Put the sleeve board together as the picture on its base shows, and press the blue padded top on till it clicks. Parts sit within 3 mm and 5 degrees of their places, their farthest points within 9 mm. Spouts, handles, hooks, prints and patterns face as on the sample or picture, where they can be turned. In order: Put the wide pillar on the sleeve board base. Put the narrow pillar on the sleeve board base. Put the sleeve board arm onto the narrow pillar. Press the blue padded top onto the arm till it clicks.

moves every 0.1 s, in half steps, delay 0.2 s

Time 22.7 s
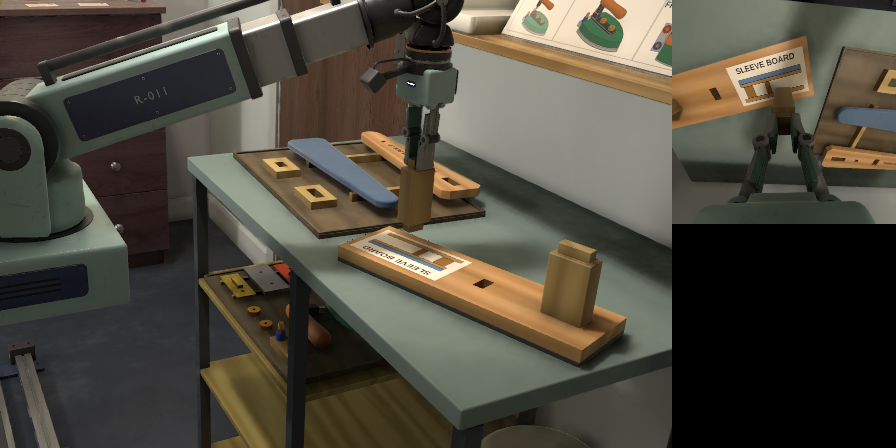C522 R536583524500600501440499580015e513535521

R584502380498478500500
R579508387498478500500
R564516411498482500500
R545520435500488500500
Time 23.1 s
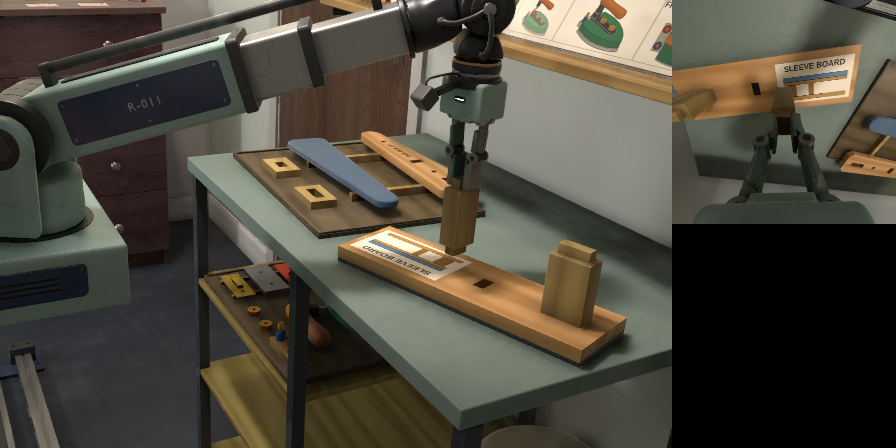C522 R550584505500600500431499573015e526534505

R526518462
hold
hold
hold
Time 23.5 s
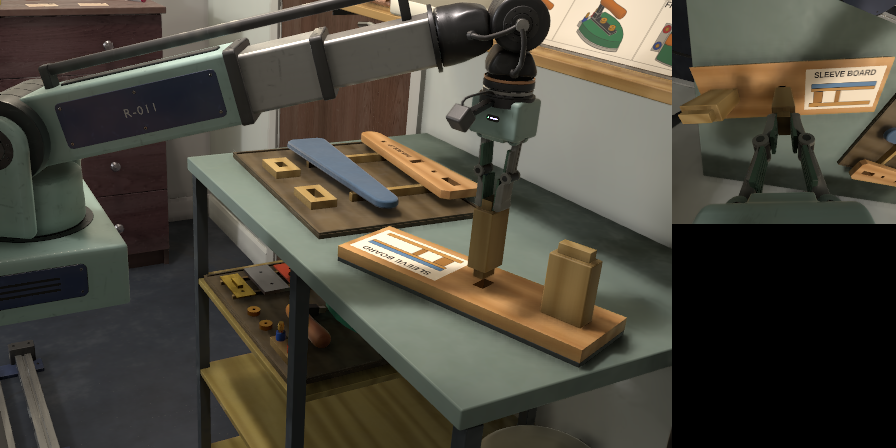C522 R555587497499600501427499569015e532536498

hold
R500506502
R500512502
R500518502
R500522502
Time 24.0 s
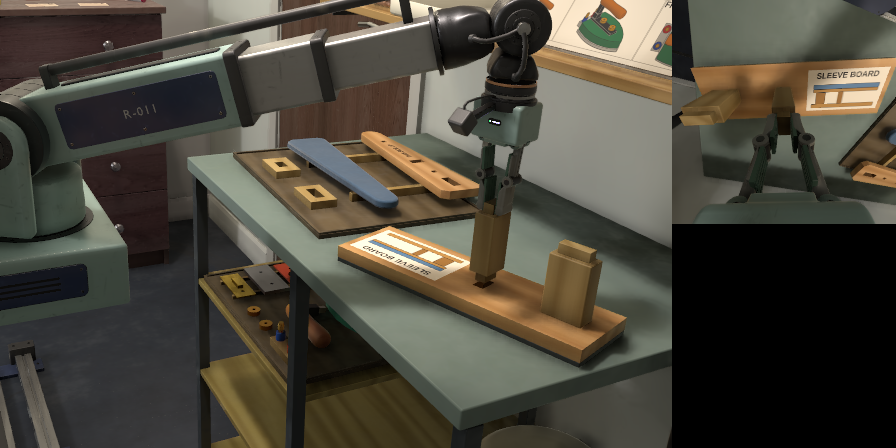C522 R556587497500600500427499569015e532537498

R500524502
R500526500
R502526500
R502526500
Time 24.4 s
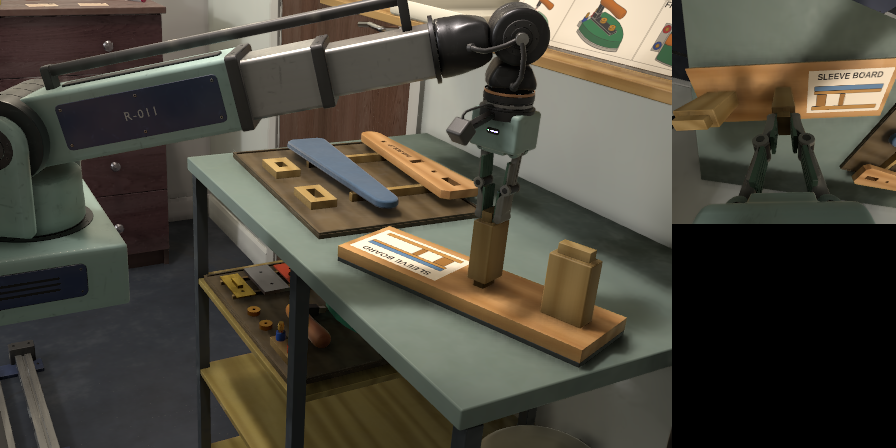C522 R555591497499600500427499569015e532540498

R502524500
R502522500
R502524500
R504526501
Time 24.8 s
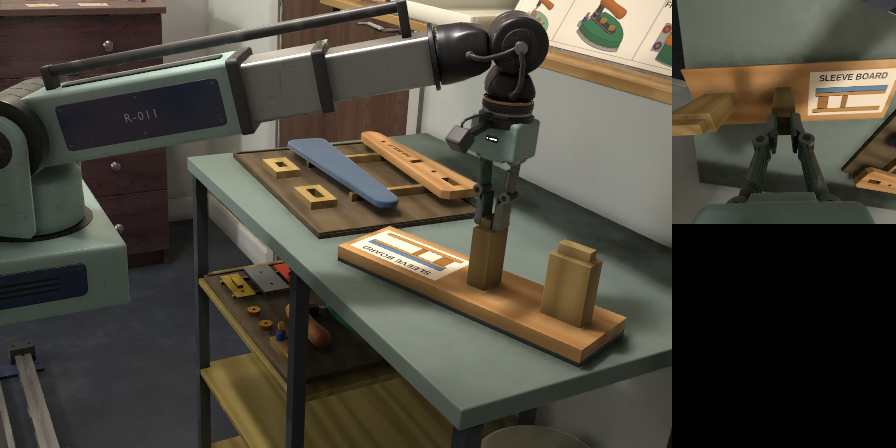C522 R555592497500600501428499569015e532542498

R504530501
R504532501
R504534501
R504536501
R504540501
R504542501500498500500
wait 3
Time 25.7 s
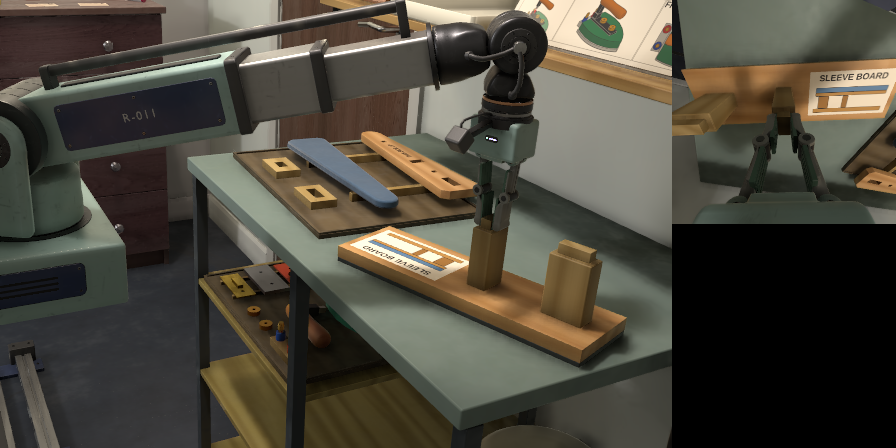C522 R555592497500600500427500569015e532542498

R502522500
R502506500500498500511
R500502500
hold
R500498500500500500500
R500496500500500500540
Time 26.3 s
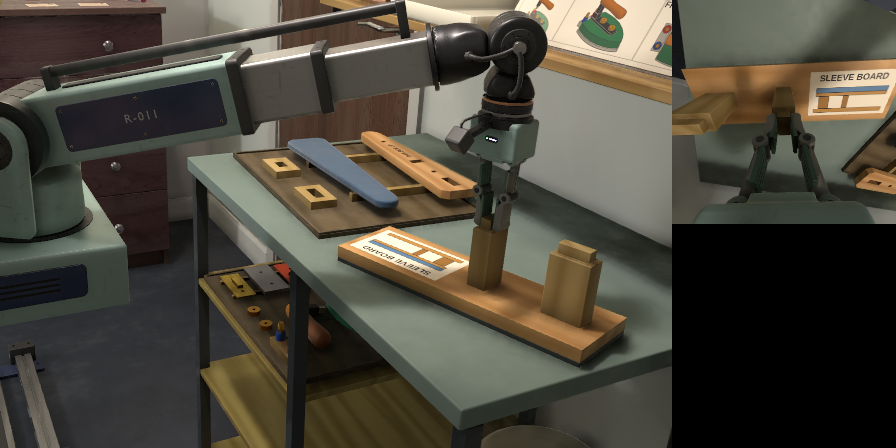C522 R556593497500600500427500568026e531542498

R500480502500500500540
R497466507498496502540
R487464526493486505531
R476474550488474508500
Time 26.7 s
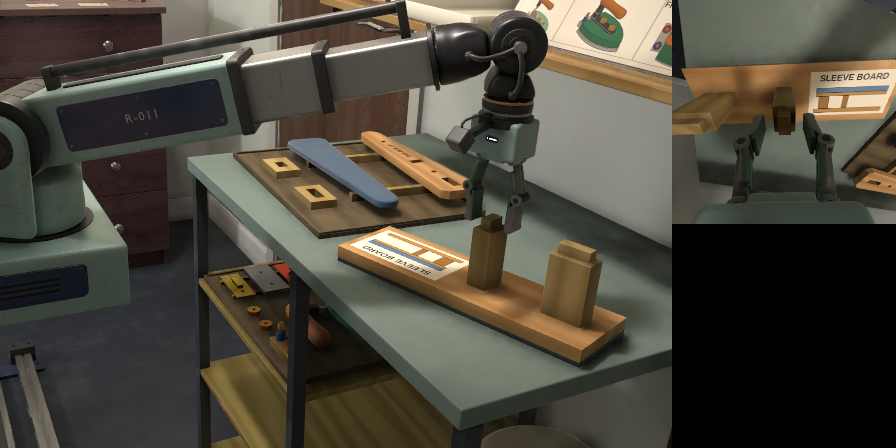C522 R555591497500600500427500568074e531540499

R466488569482464509500
R460498578480458510500
R458508581478456510500
R457516583478454508500
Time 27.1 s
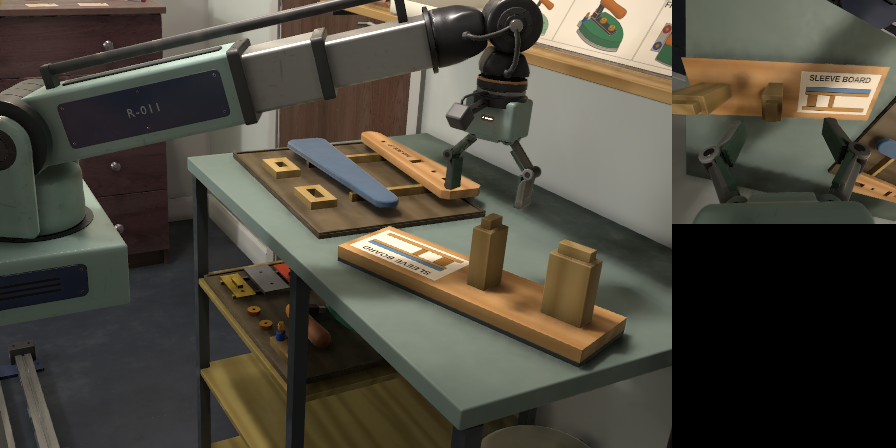C522 R552587504497600493418501558092e529537510

R459522584476454508500
R459524584476454506500
R461526584476454506500
R463528585477454504500
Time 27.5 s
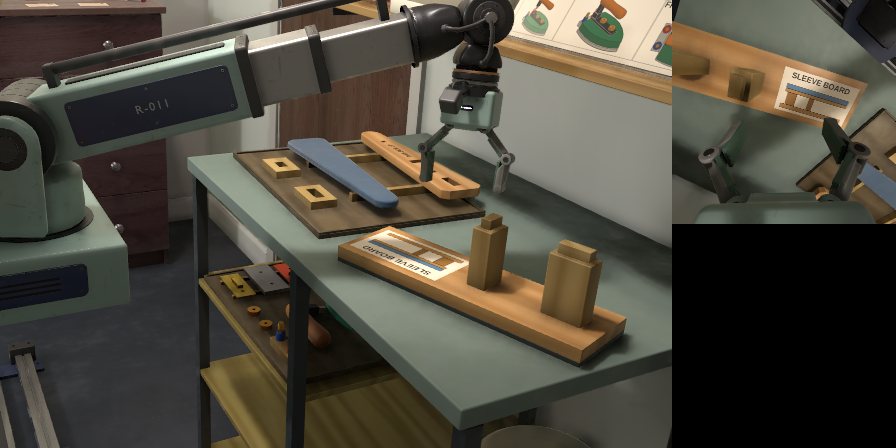C522 R545590517496598480407503536092e523541528

R465530587475456503500
R467530587473456501500
R470530590474456499500
R472530592474456499500
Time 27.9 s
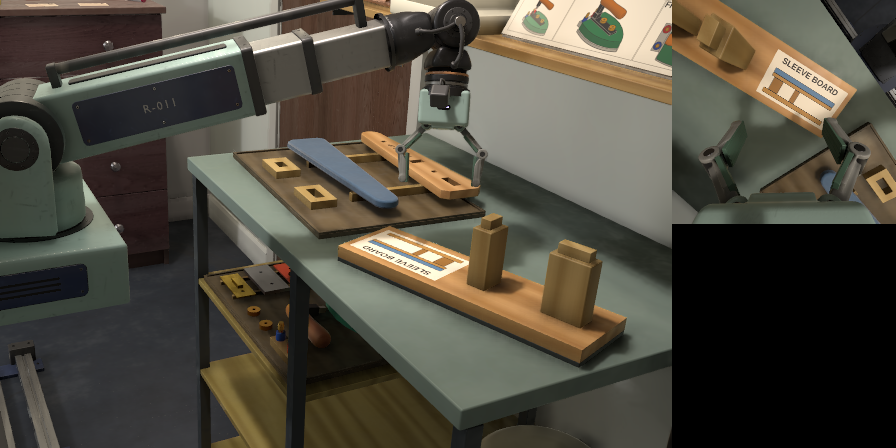C522 R540594531500594466401504511092e515547545

R475532597474456497500
R476530601473456495500
R477532606473458495500
R482530613471458492500
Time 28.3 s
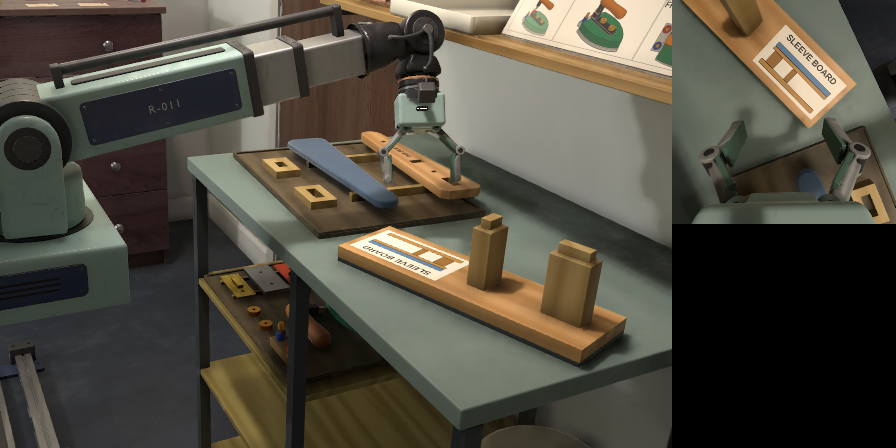C522 R535599545511588454401505487092e506554563

R489530622471460492500
R495528631471464490500
R503524641473470491500
R513518645477478491500
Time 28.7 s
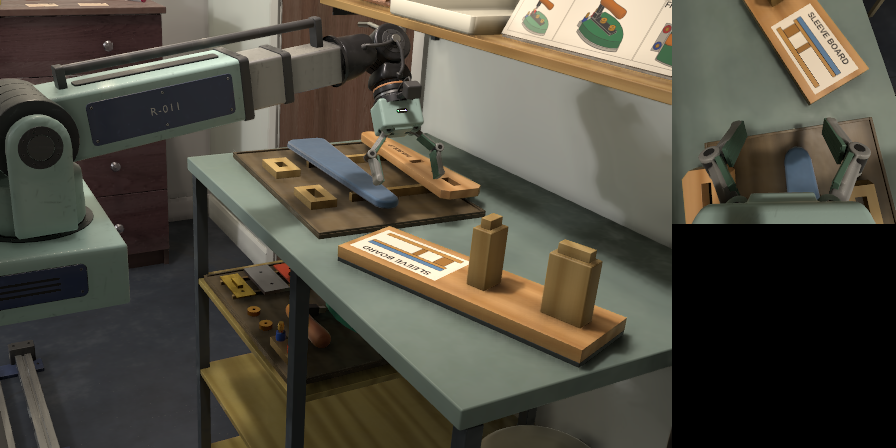C522 R533603563525579444407505464092e497562583

R522512647481486494500
R529508646485494495500
R533510647488500498500
R533510645492504498500
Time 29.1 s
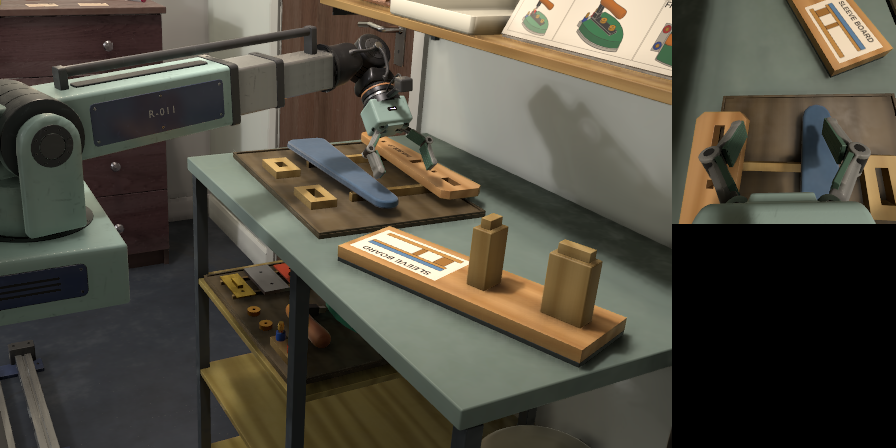C522 R535606585536570438412503453092e497568606

R534512641494506501500
R531512634496508501500
R525510611497508504500
R518506585500508502500
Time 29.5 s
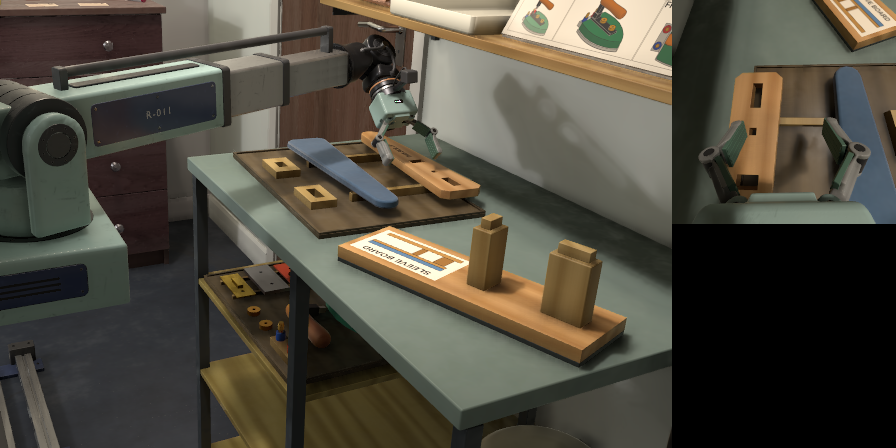C522 R540607608535567434411501454092e505571629

R510502551
R505500525502502500500
hold
hold
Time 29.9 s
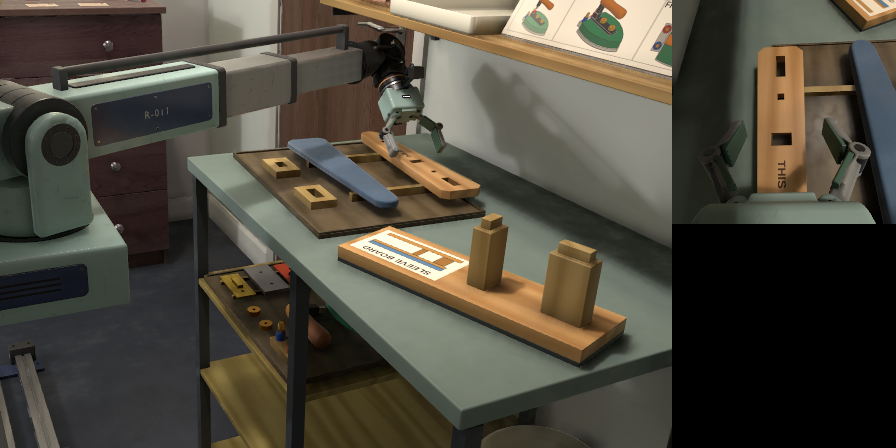C522 R543608621532567432409500458092e509571641

hold
R500512502
R500524502
R500534502
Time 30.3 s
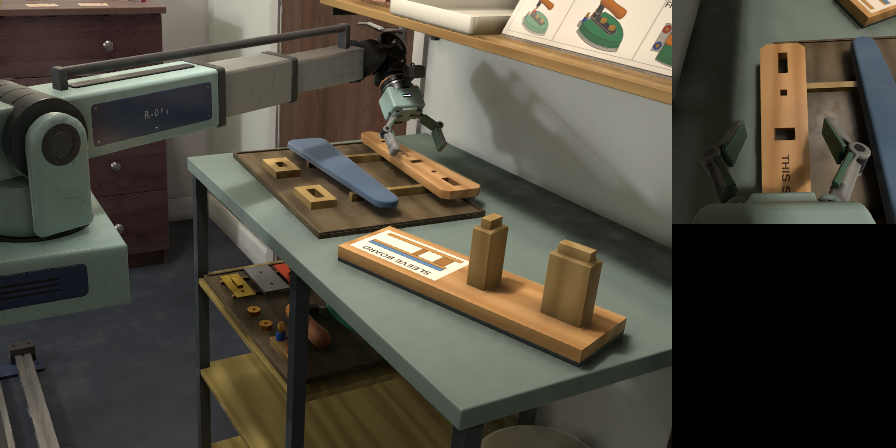C522 R543608621532567433409500458092e509571641

R500534502500500500483
R500532500
R500526500
R500518500
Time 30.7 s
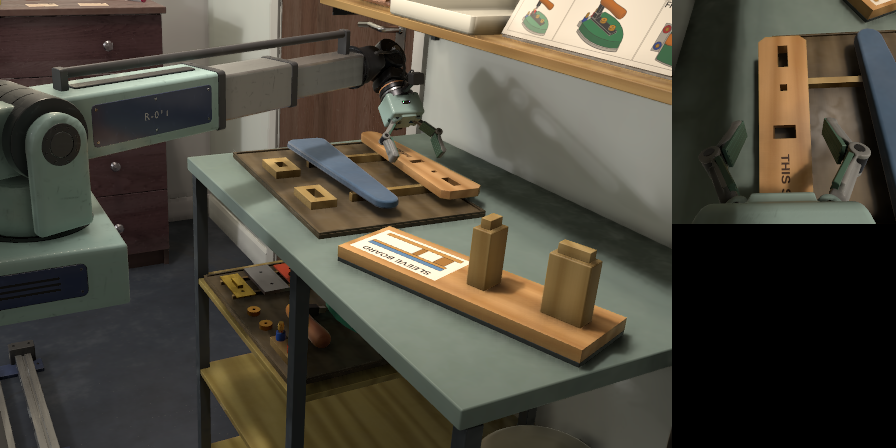C522 R543613622532567433409500458089e509576641

hold
hold
R500502500500500500480
hold
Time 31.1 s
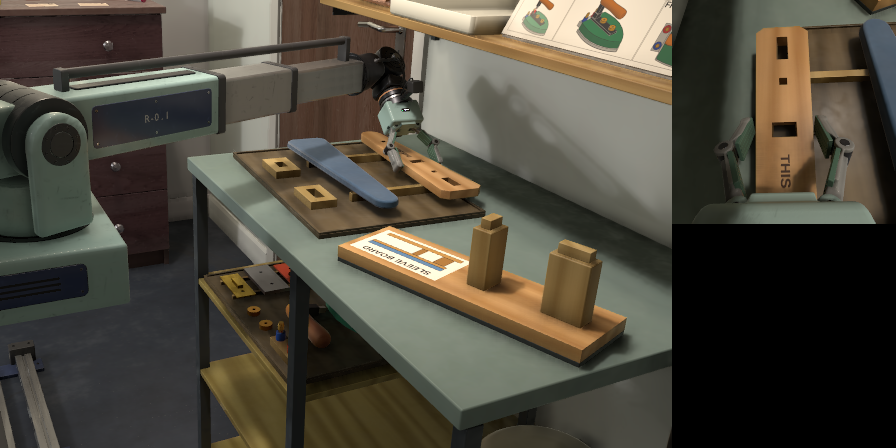C522 R543616622532567433409500458075e509577641

R500500500
hold
hold
hold
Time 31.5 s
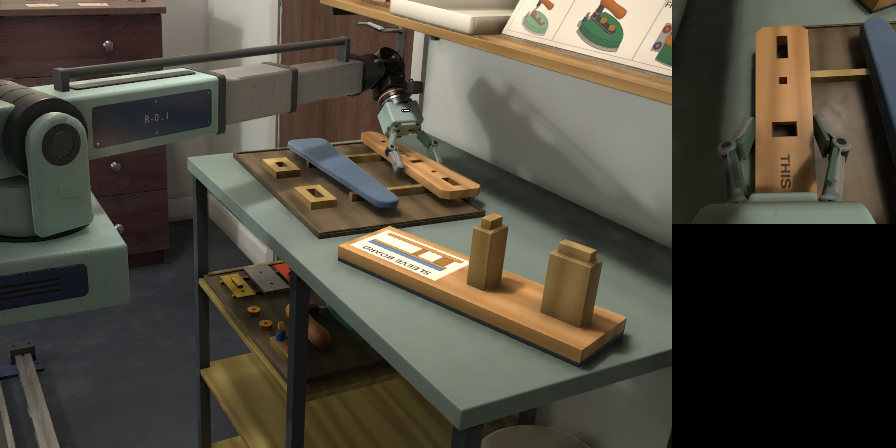C522 R543616622532567433409500458068e509578641

R500496500500500500490
R500480500
R500464492500498500500
R496456456500490500500
R496458416498482498500
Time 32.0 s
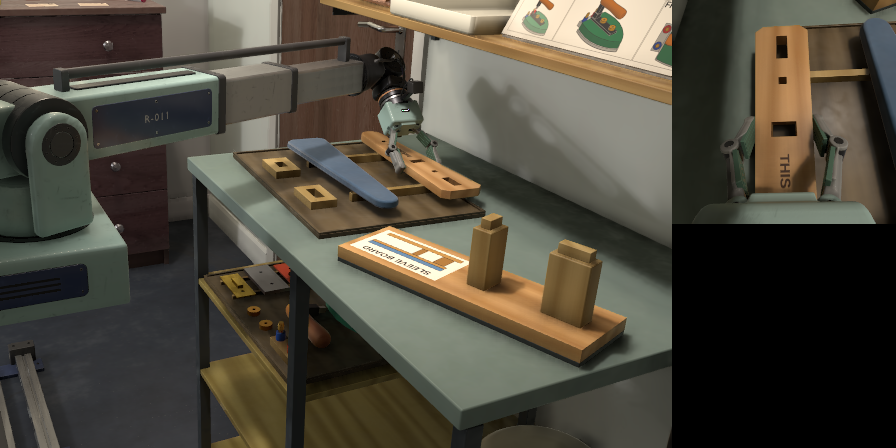C522 R543615622532567433409500458067e509576641

R497464381496478497500
R500466364497478495500
R504468356496480497500
R506470354496480497500
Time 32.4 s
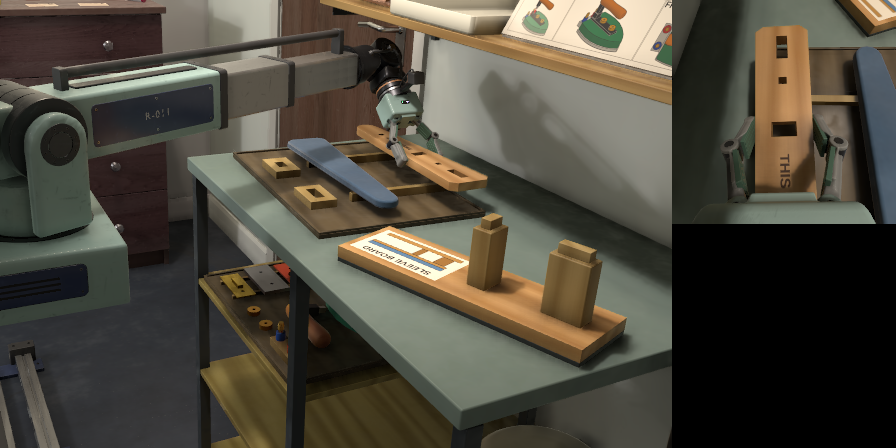C522 R543609609538566435414501450067e504571625

R508472353496482497500
R508472353496482497500
R510468353496484497500
R514462354496486497500
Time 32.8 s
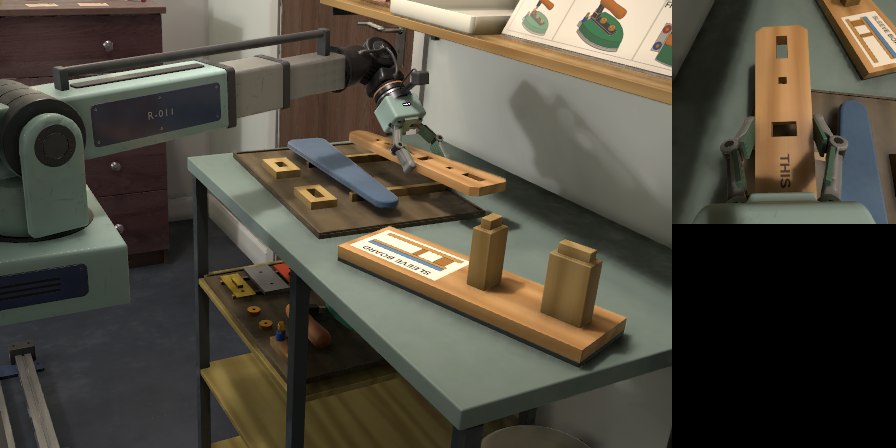C522 R544604586546565439419501441067e499568601

R516458356498490498500
R518454357498492498500
R519452359498492500500
R519450359500492500500
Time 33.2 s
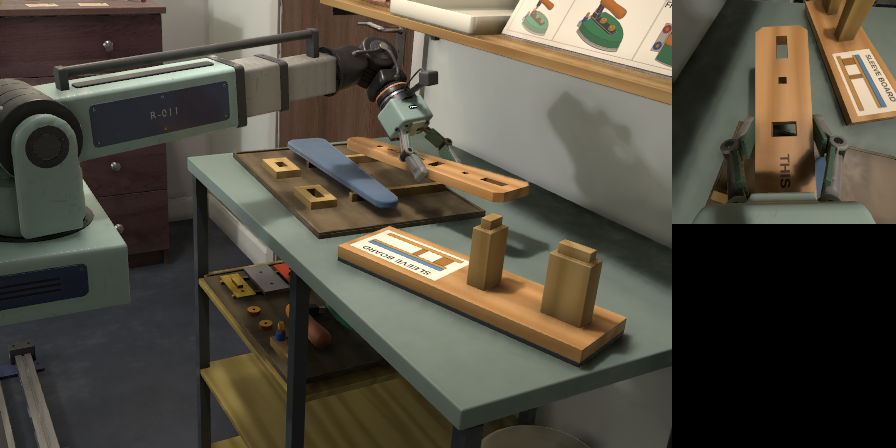C522 R546599563551564442424501435067e497564579

R519452359
R519452359500494500500
R520456357500494502500
R520458357500494502500
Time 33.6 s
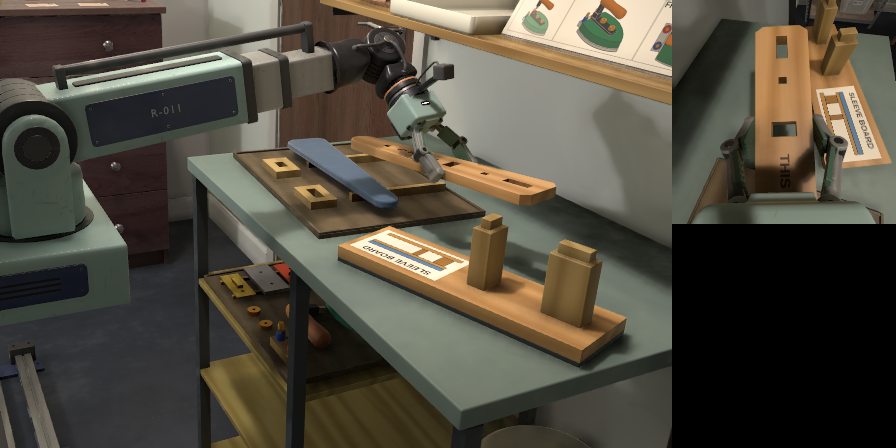C522 R549591541553564444427501432067e497558559

R520464355502494502500
R520472355502496502500
R520486357502496502500
R520500367502496502500
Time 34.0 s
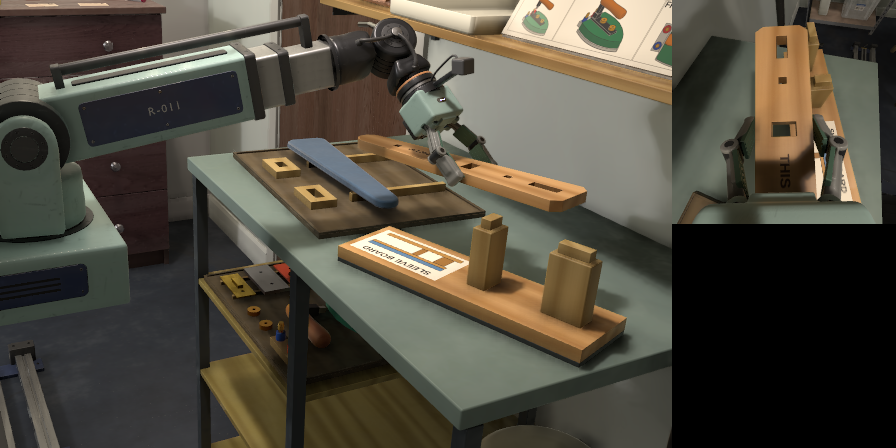C522 R553585519554565447429500429067e499553539

R516516397
R511528431
R505526464
hold
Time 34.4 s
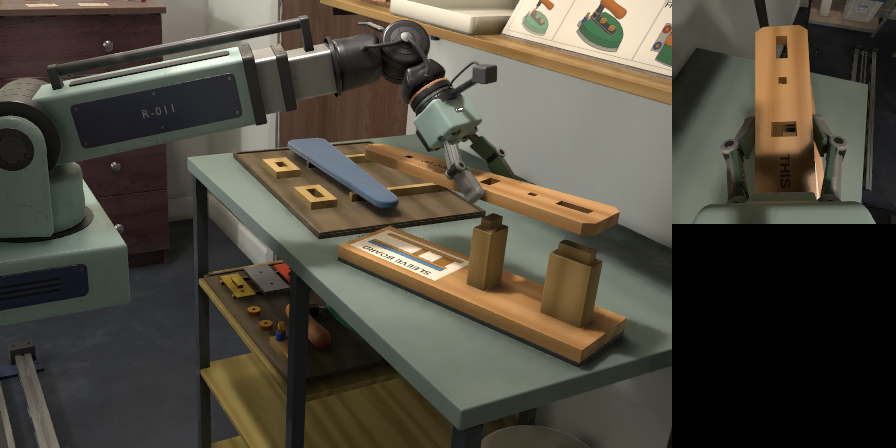C522 R556586499554567449431500428067e501553524

hold
hold
hold
hold
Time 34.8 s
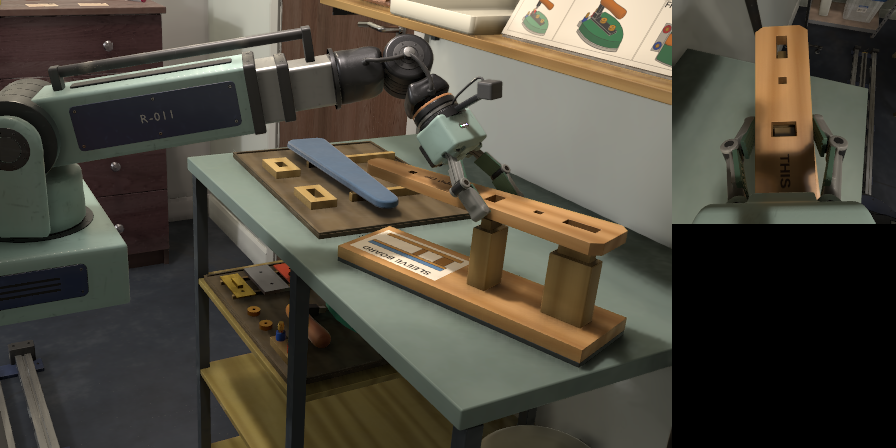C522 R556588496554567448431500428067e501555522

R500506502
R500512502
R500518502
R500518502
R500520502
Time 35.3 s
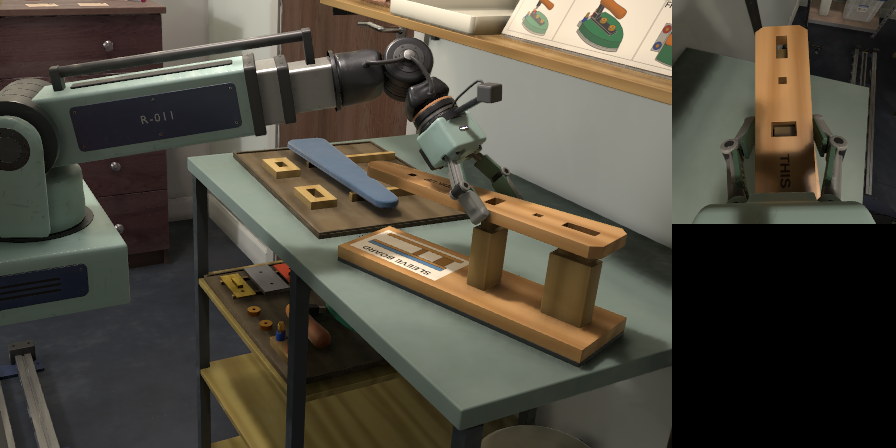C522 R556590496554567448431500428067e501556522

R500520500
R500522500
R500524500
R502524498502500502500
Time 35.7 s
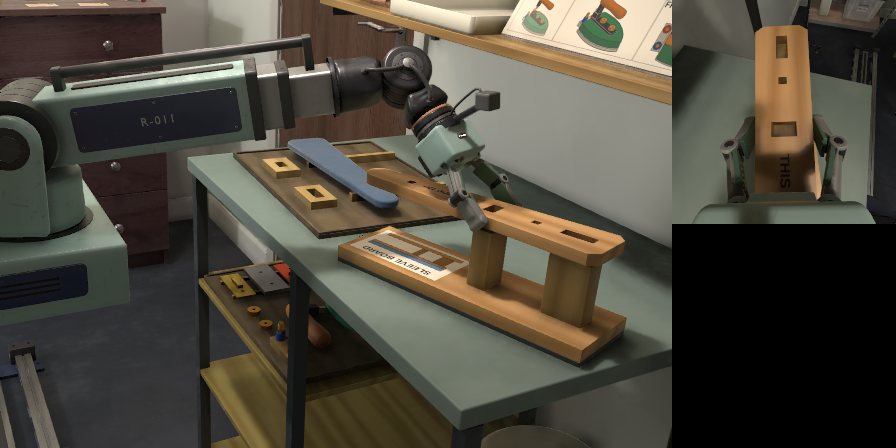C522 R556592496554566448431500428067e501559522

R504524499
R504522499
R504522499
hold
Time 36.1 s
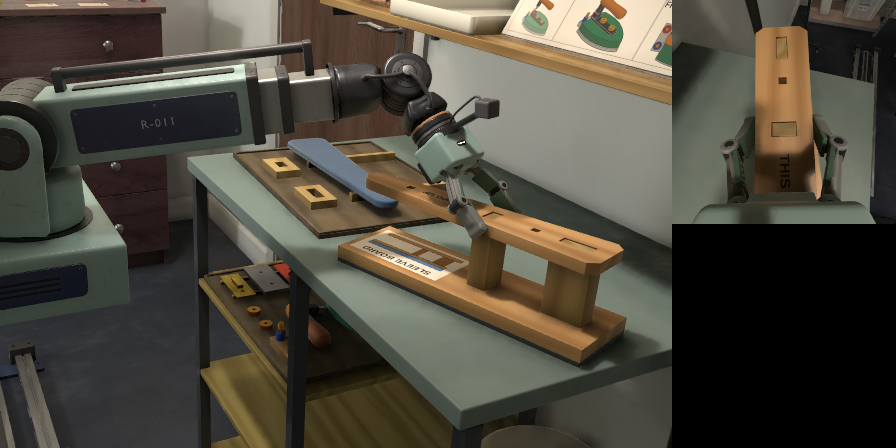C522 R556594496554566448431500428067e501560522

hold
R504522499
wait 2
R502512498
R500504500505500505510
R500502500
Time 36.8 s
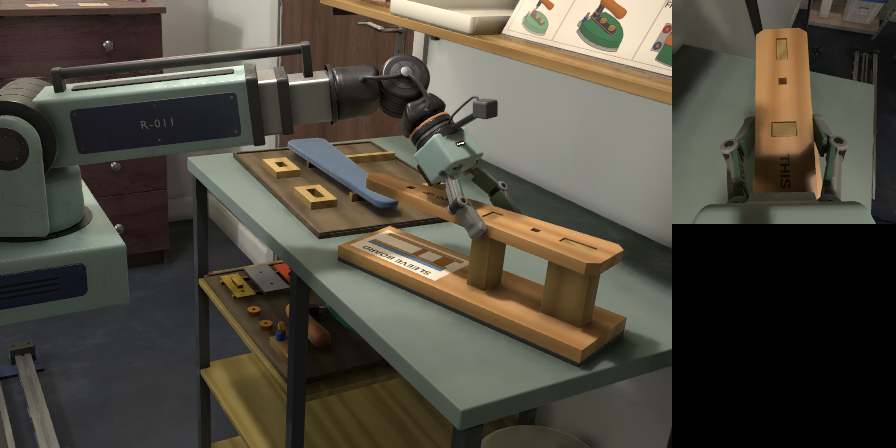C522 R556594496555565448431500428067e500561523

hold
R500496500
R500494500500500500515
R500480500
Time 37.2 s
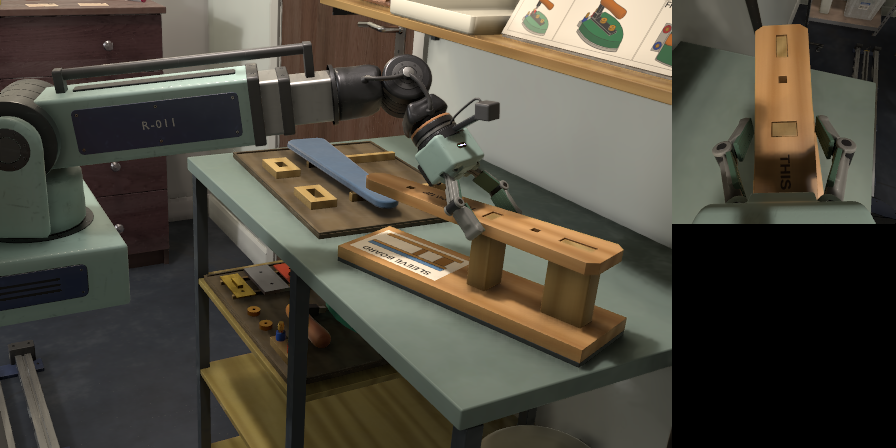C522 R556595496554567449431500428078e501560522

R497464507500500500500
R483456535505504505500
R466460571510506512500
R451470605515510517500
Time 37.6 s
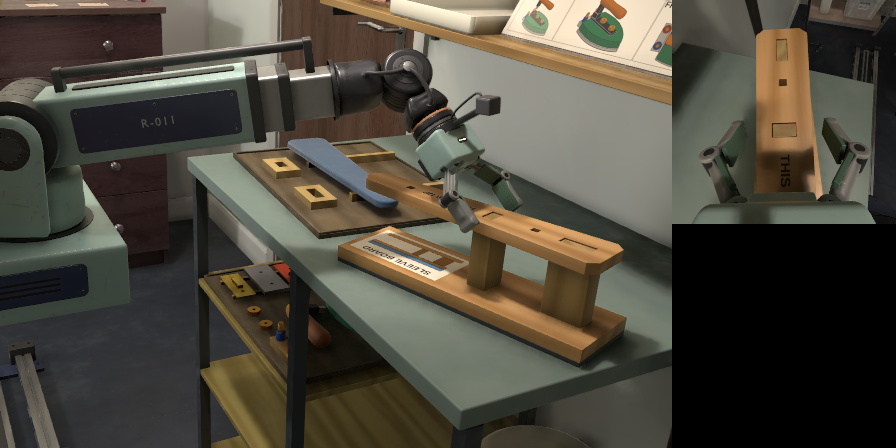C522 R556591497554567449431500428092e501556523

R443482623519512520500
R442492631521512520500
R439500635521514520500
R439504637521514518500
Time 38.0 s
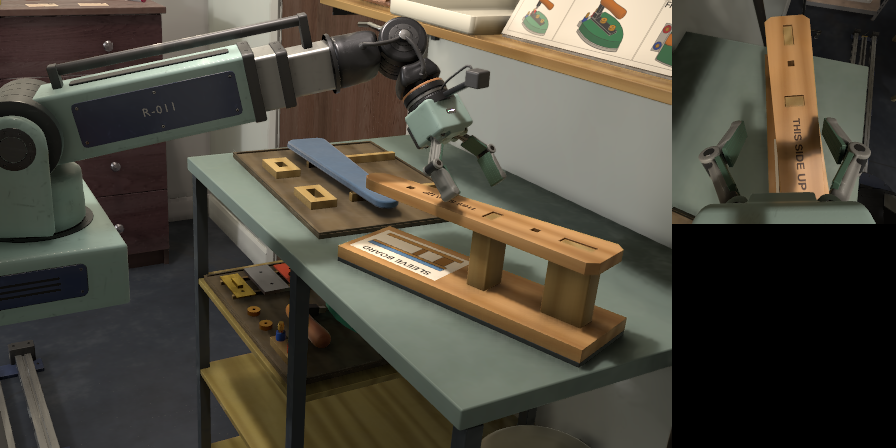C522 R549587512545575452427500431092e499549535

R439510637523514519500
R439516637523512519500
R439522637523512519500
R441528637523512519500
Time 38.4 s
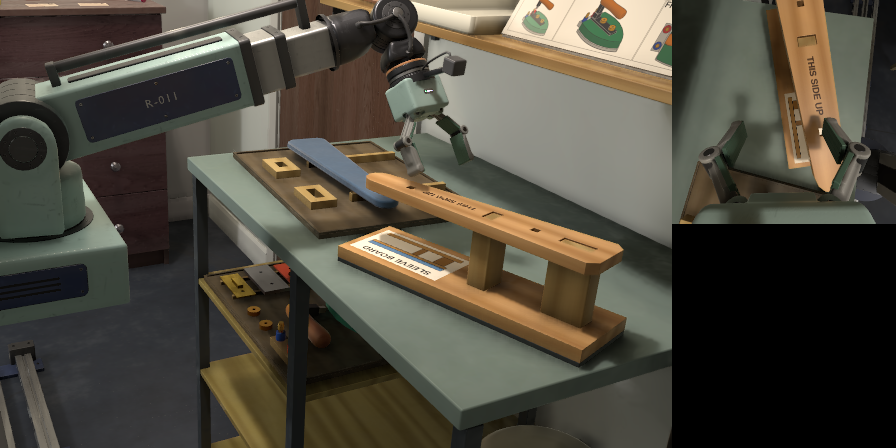C522 R539587533535584458423500437092e497546550

R441532635523512519500
R441536635523512517500
R441540635523512517500
R441542633523512517500
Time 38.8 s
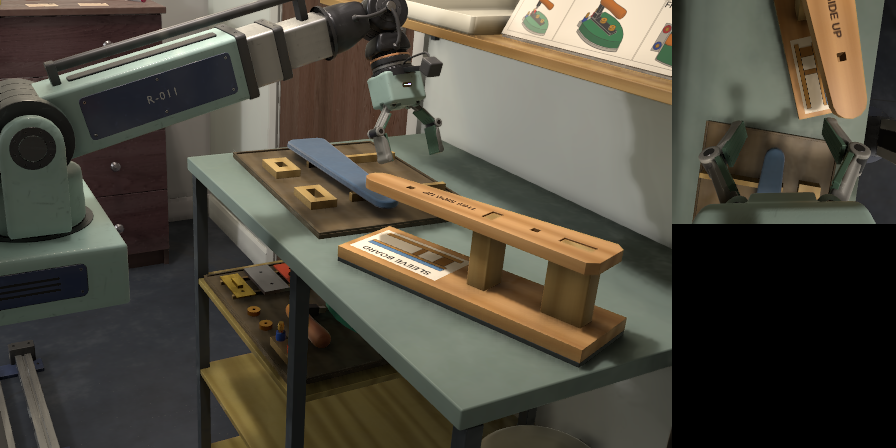C522 R530591554524591467419500442092e495546564

R441544633525512517500
R441544633526514515500
R441544633526514515500
R441544633526512515500
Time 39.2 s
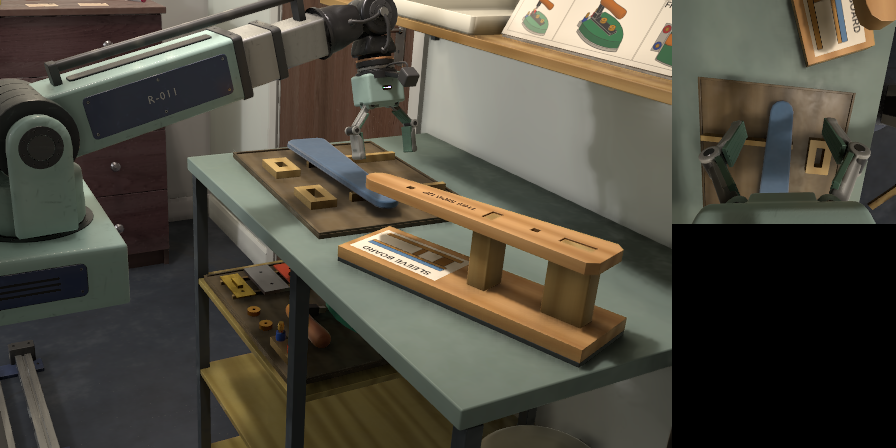C522 R521598575514596477415500447092e493549576

R444544632526512513500
R444542630524512513500
R448540622522512512500
R456532601520510510500
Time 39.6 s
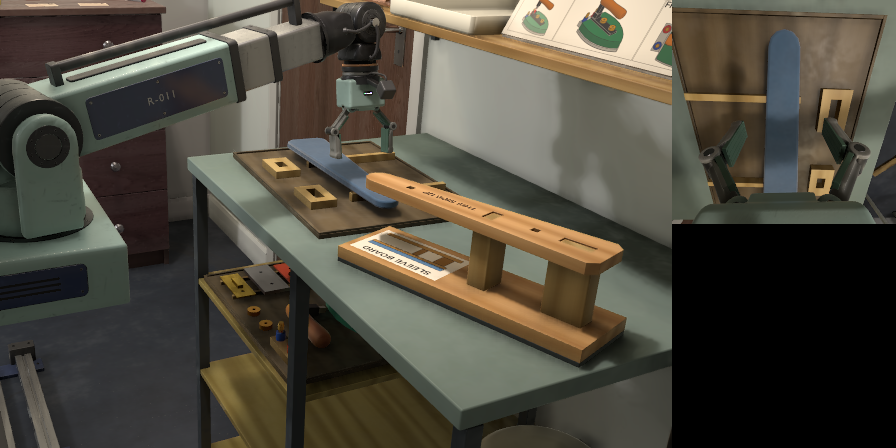C522 R512604596506599489412500453092e490553588

R467524575515506507500
R479516545511504504500
hold
hold
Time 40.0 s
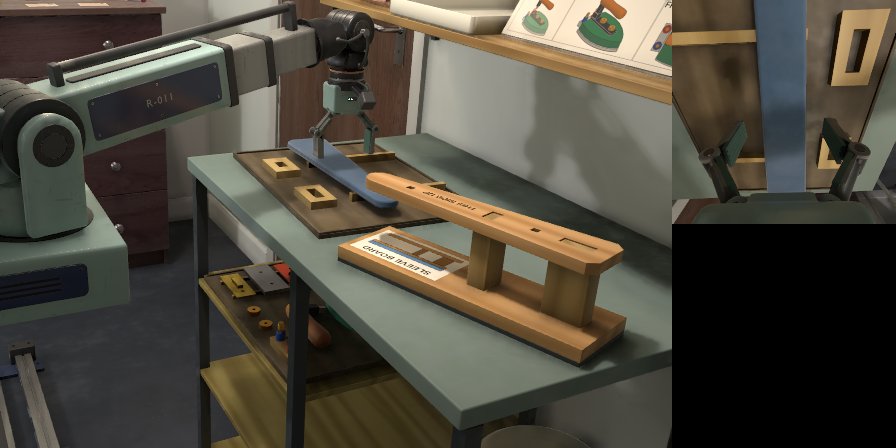C522 R506609611501600498410500457092e487556595

hold
R500500502500500500500
hold
R500502500
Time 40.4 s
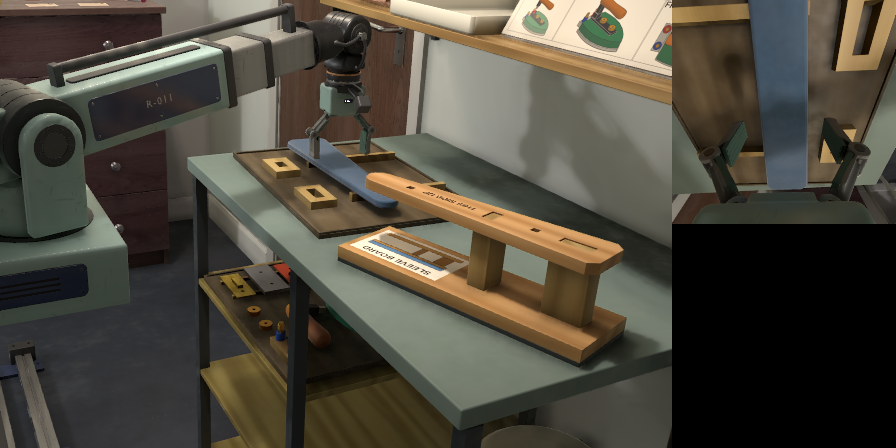C522 R505610613500600500409500458092e487557596

R500514500
R500526502500500500482
R500532502
R500530502
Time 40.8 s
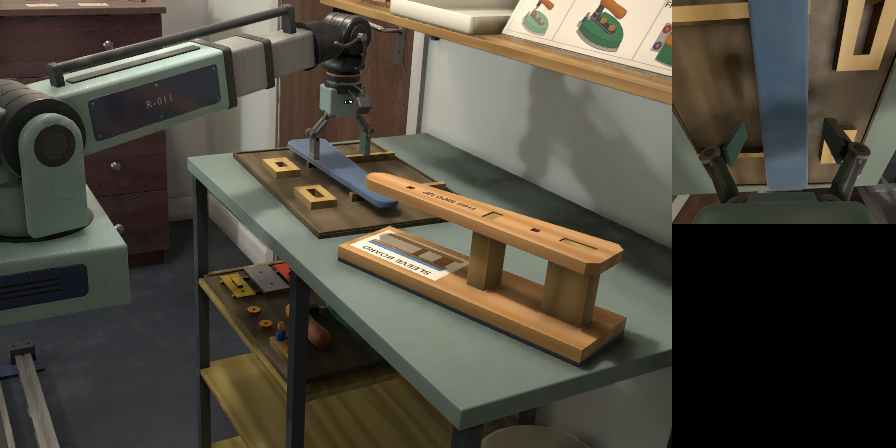C522 R505612613500600500409500458092e487558596

hold
R500510500
hold
R500502500500500500480
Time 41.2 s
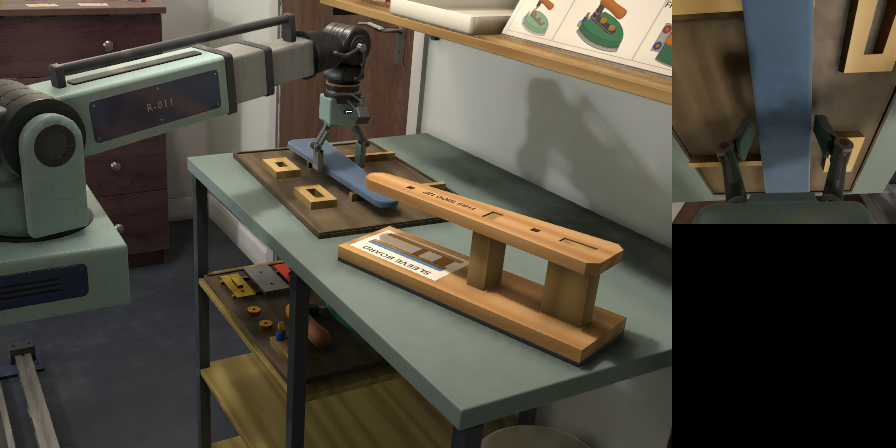C522 R505615613500600500409500458074e487561596

hold
hold
hold
R500498500500500500490
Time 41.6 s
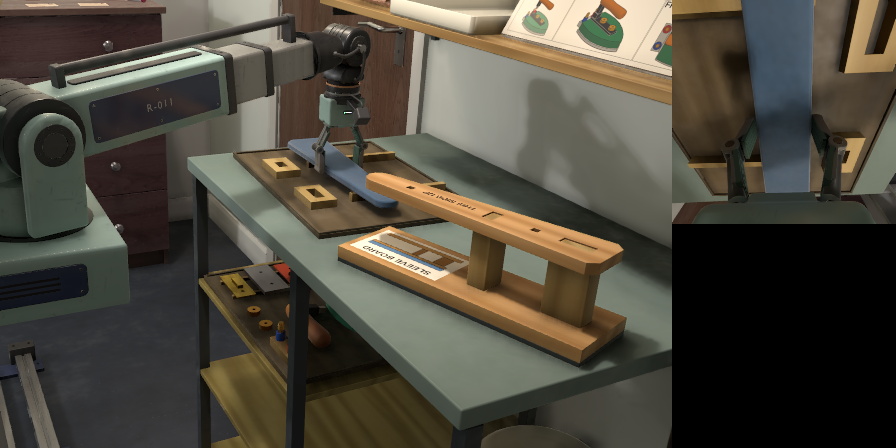C522 R505615613500600500409500458066e487561596

R500480500
R501462496500502500500
R508444479500514500500
R516440458500528500500
R522444441500542500500
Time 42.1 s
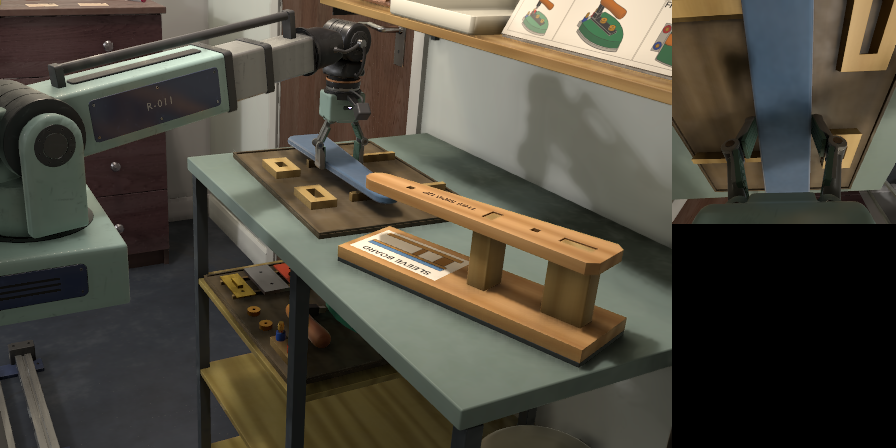C522 R505611613500600500409500459066e487557595

R526452430500548500500
R527460426498552500500
R529464424498552500500
R529466426498552500500
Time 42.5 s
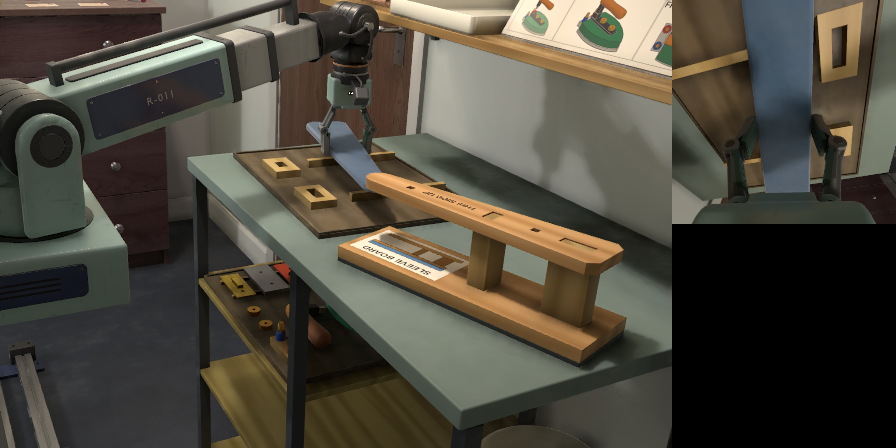C522 R509603603500600500402500482066e490551587

R529468424498552500500
R529468424498554500500
R529470424498554500500
R531470425498554500500
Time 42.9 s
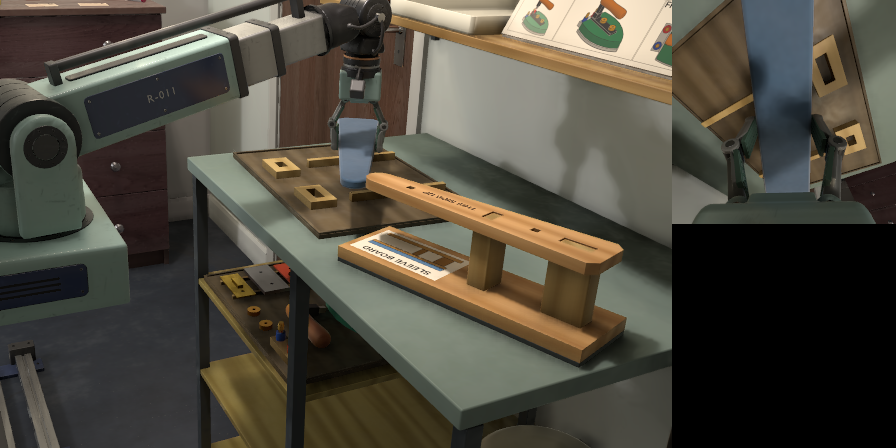C522 R513598593500600500400500507066e492548580

R531470426498552500500
R531472426498552500500
R531472426498552500500
R531472425500552500500
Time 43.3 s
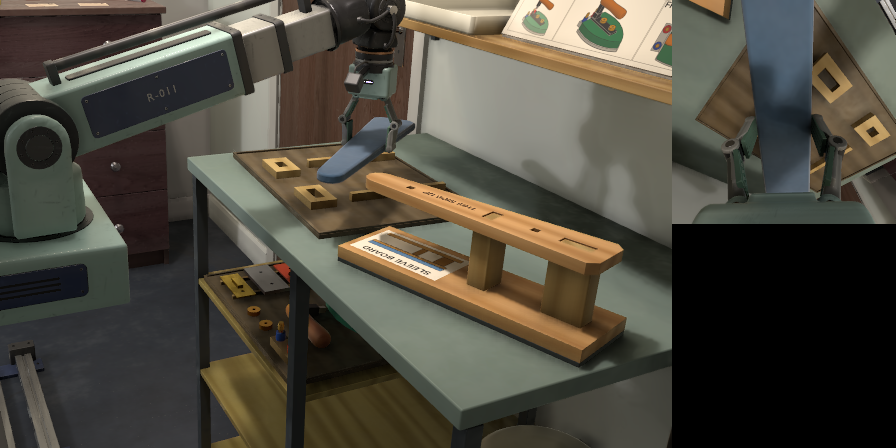C522 R518593579500600499408500539066e497543568

R533472425500552500500
R533472425500554500500
R533474425498554502500
R533474425498552502500
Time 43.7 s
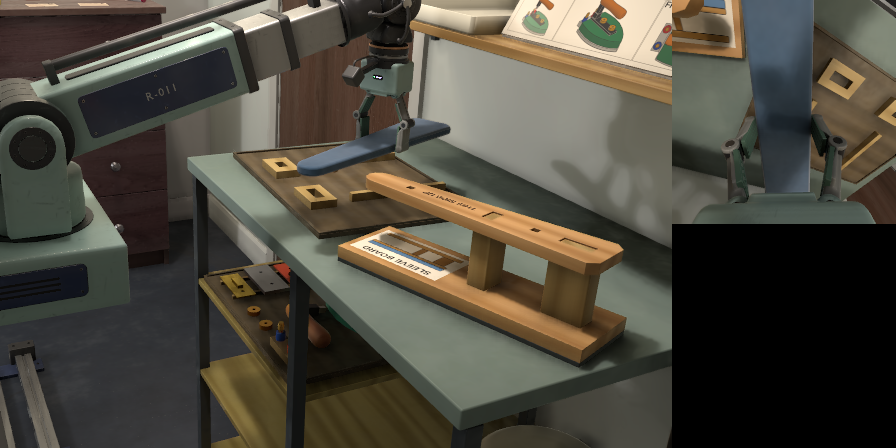C522 R523589568500600499423500564066e502539558

R533476425498552500500
R535478423500552500500
R533482423500552500500
R536484421500552500500
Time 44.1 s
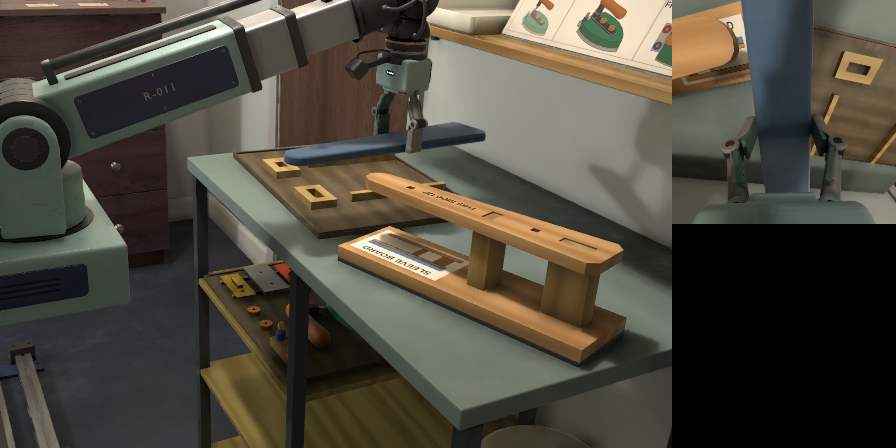C522 R528585556499600499444500583066e507536548

R536486421500552500500
R536486421498554500500
R536488421498554500500
R536490421498554500500
